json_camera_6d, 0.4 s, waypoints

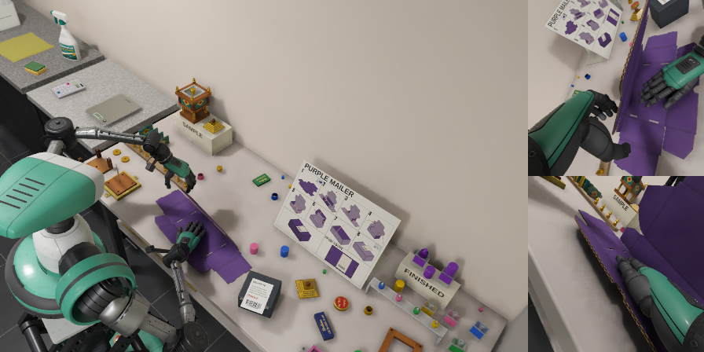R -298 281 1754, 1 49 87, 20 -85 48, 30, tips 55 104 74, 27 143 97, 4 154 101, -18 145 97, -39 121 88. L -330 45 1733, -17 70 69, -98 -17 -6, 58, tips 15 -10 124, 21 -83 126, 4 -84 125, -13 -84 122, -26 -83 111. Base. Camera 2267, 5 -70 -71
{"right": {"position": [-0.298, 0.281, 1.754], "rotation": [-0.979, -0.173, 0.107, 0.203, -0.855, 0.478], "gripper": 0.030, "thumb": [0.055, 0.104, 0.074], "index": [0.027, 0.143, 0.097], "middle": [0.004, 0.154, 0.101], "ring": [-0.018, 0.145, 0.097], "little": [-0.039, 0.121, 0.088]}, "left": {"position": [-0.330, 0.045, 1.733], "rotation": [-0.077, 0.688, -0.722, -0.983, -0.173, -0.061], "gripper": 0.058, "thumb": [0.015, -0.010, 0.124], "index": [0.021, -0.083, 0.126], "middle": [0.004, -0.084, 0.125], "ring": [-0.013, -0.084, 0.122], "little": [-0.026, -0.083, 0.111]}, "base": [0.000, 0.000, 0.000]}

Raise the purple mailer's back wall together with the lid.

{"right": {"position": [-0.298, 0.288, 1.759], "rotation": [-0.978, -0.179, 0.107, 0.208, -0.831, 0.516], "gripper": 0.015, "thumb": [0.056, 0.104, 0.074], "index": [0.026, 0.142, 0.098], "middle": [0.003, 0.143, 0.112], "ring": [-0.017, 0.145, 0.098], "little": [-0.040, 0.122, 0.086]}, "left": {"position": [-0.302, 0.020, 1.736], "rotation": [0.123, 0.694, -0.709, -0.974, -0.052, -0.219], "gripper": 0.057, "thumb": [0.015, -0.010, 0.124], "index": [0.021, -0.081, 0.125], "middle": [0.004, -0.084, 0.125], "ring": [-0.013, -0.084, 0.122], "little": [-0.028, -0.086, 0.109]}, "base": [0.000, 0.000, 0.000]}
